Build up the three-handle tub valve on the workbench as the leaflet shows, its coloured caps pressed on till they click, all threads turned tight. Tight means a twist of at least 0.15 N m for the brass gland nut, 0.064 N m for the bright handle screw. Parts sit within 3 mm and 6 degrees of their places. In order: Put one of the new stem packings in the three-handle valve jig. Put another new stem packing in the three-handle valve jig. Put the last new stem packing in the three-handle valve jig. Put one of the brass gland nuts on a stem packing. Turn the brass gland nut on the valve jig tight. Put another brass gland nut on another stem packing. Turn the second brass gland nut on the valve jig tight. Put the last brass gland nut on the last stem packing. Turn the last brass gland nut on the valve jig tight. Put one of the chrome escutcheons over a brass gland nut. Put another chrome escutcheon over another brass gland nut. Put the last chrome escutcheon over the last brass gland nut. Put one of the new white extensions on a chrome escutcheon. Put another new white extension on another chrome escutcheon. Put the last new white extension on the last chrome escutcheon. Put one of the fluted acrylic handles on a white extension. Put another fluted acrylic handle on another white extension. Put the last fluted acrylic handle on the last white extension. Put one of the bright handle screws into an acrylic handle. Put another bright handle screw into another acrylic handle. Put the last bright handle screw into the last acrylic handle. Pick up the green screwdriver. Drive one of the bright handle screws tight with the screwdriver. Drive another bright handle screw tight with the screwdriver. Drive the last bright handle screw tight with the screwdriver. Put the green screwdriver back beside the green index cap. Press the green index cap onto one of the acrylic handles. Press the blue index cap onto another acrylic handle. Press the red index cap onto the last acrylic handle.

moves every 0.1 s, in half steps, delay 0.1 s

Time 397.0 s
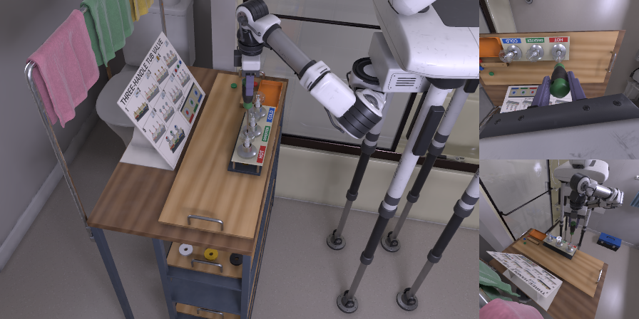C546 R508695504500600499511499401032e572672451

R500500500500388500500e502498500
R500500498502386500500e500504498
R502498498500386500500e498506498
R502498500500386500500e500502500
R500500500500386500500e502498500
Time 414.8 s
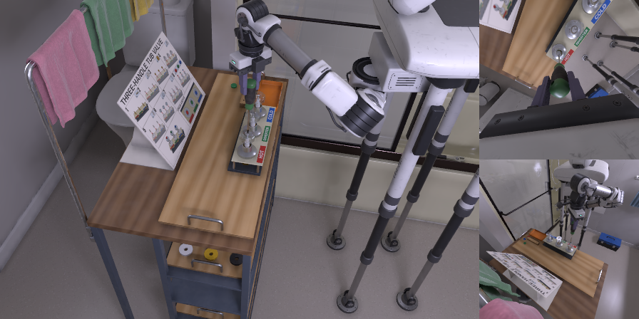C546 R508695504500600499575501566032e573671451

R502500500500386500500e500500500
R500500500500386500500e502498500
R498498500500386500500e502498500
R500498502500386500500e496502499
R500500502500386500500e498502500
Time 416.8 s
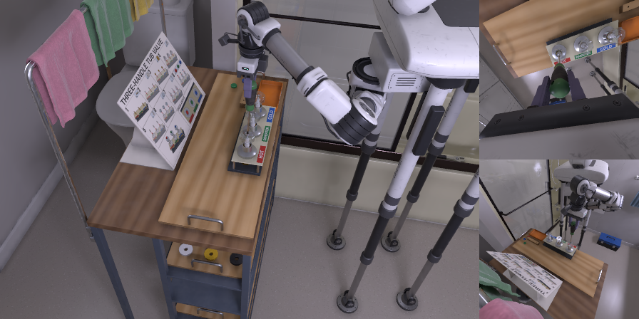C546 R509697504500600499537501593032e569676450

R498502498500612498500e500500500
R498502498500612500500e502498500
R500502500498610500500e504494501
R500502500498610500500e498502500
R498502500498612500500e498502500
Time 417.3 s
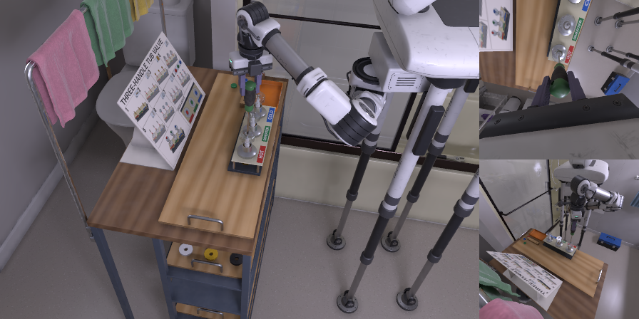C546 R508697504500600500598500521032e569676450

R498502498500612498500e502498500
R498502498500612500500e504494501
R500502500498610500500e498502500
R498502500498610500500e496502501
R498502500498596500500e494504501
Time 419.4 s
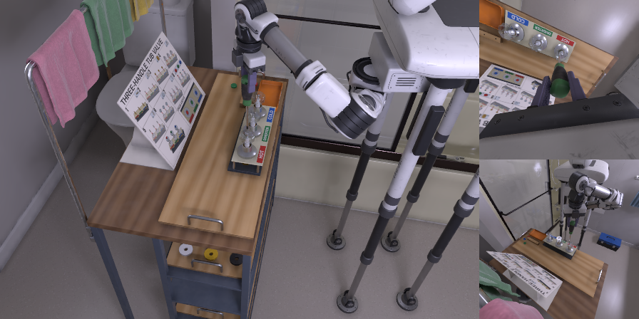C546 R507693507500600501542500409033e568673452

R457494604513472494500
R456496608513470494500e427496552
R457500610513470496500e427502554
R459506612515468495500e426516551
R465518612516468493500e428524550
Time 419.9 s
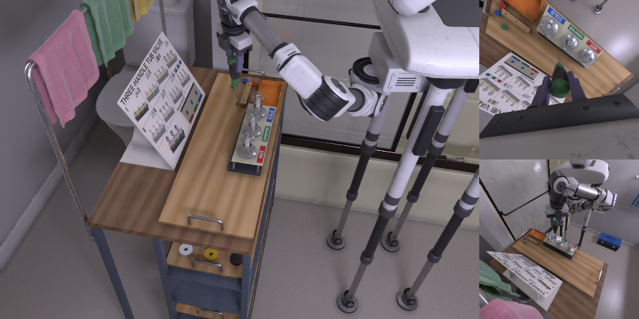C546 R497692532503599511562507422033e552669465

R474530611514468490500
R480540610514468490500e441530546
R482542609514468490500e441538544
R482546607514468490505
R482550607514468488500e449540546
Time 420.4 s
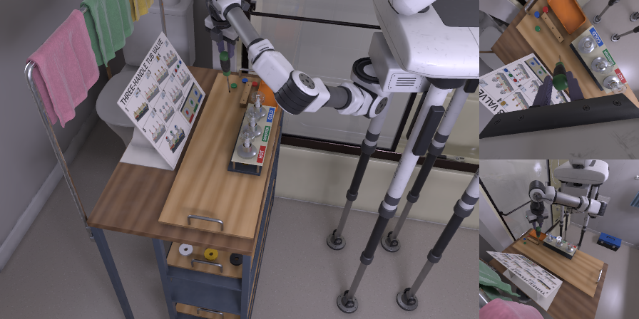C546 R490700560506597524582509443028e535676478

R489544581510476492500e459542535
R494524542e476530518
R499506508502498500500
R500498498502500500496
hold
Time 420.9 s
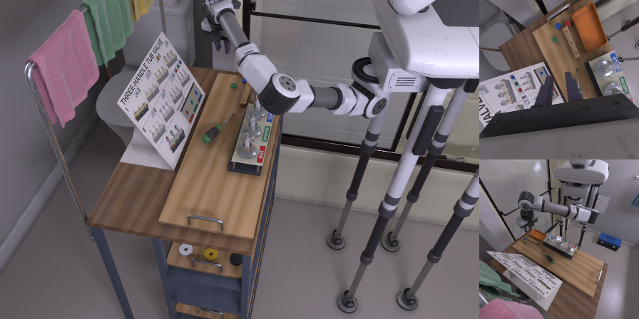C546 R488708576507594532590508458024e527683485

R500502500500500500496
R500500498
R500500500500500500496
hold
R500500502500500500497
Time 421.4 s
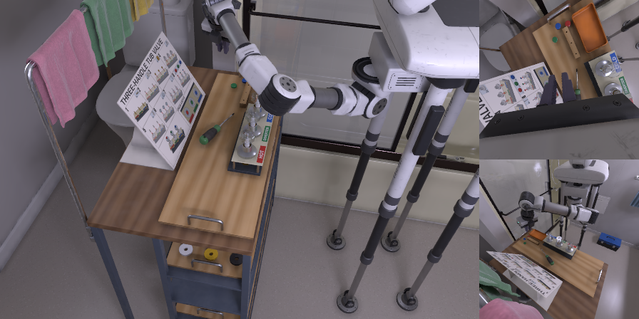C546 R488708576507594532590508458012e527683485

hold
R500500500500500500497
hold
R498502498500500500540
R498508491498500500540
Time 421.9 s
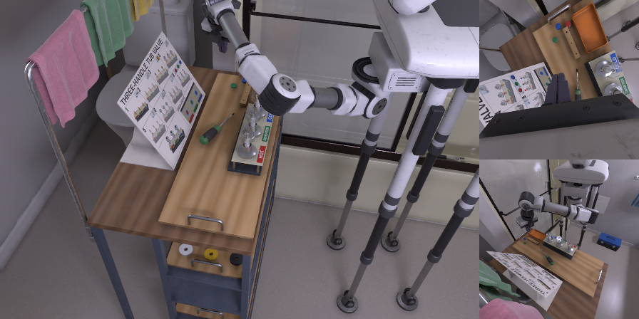C546 R488708576507594532590508458001e527683485

R496520479496502501540
R489540461491502502540
R483558446489504504534
R480572433487504504500
R477578427485504503500
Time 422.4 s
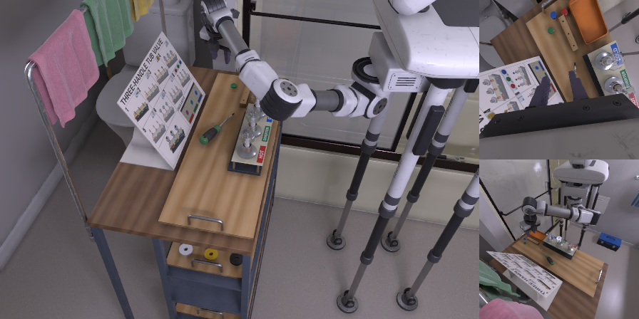C546 R486715569506596528590507456044e529686481

R477580425483504503500
R477580425483504505500
R478578423485504505500
R477578425485506505500
R477578425485506505500
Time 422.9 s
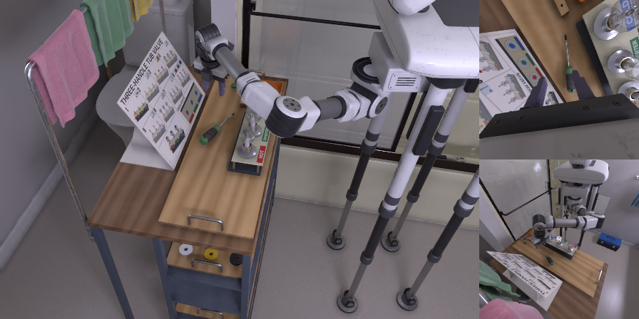C546 R480735550503599514588504452050e532693472

R477578427483504503500
R480574433485504503500
R483566446487504504500
R490550466
R495532485
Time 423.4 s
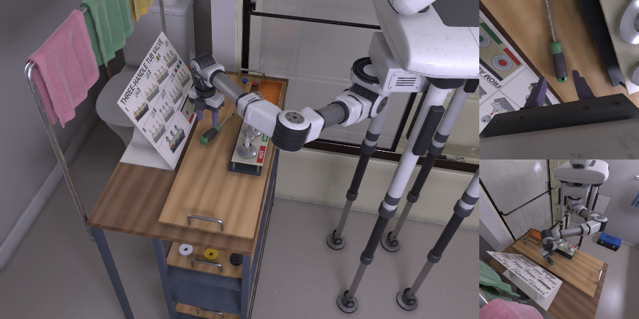C546 R475754533500600502585501448050e535699466

R499514496
R500504500
R500500500
hold
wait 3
R500510502498502500500
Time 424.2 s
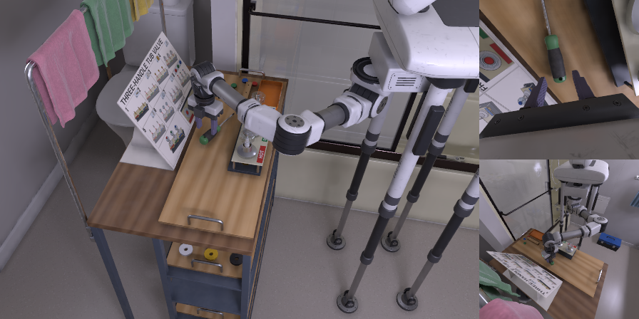C546 R474758531500600501585500448050e535701465

R499524504
R499542504
R498554502500502502500
R498548502
R500536500
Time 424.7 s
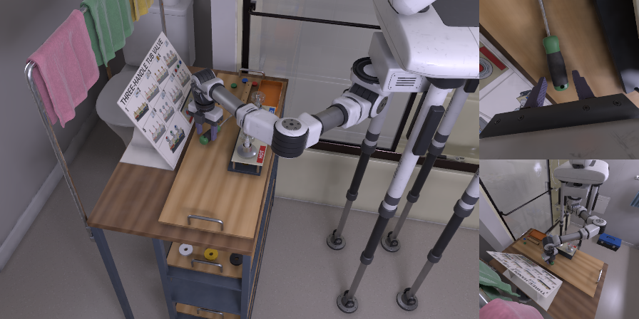C546 R474767531500600500584500446050e534704465

R500518500
R500510500
hold
hold
R500500500500500500496
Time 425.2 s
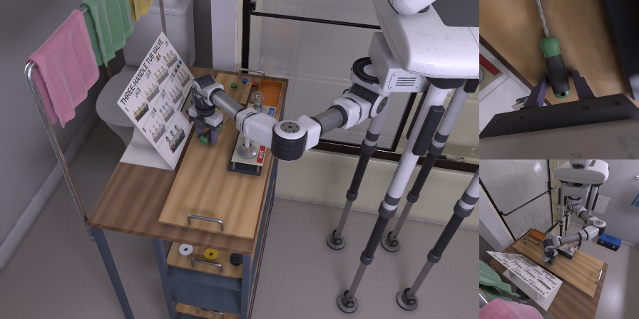C546 R474771531499600500584500446050e534707465

hold
hold
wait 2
R500498500500500500496
hold
R500500500500500500496
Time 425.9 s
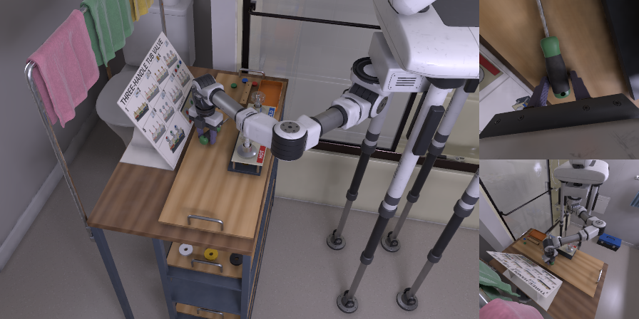C546 R474771531499600500584500446042e534707465

hold
R500500500500500500496
hold
R500500500500500500496
hold
